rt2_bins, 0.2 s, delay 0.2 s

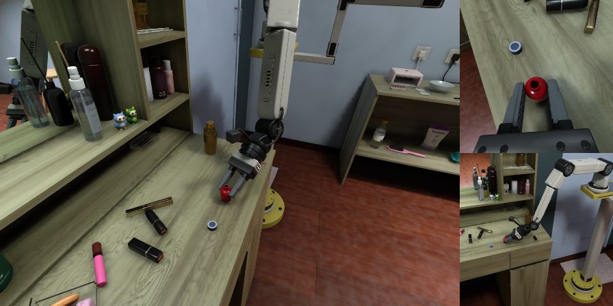R 724 37 35, 77 -30 -56, -37 -93 0, 27. Camera 1127 173 425, -79 -26 -56, -34 94 3

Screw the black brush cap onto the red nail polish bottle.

0 128 128 128 128 128 128 254
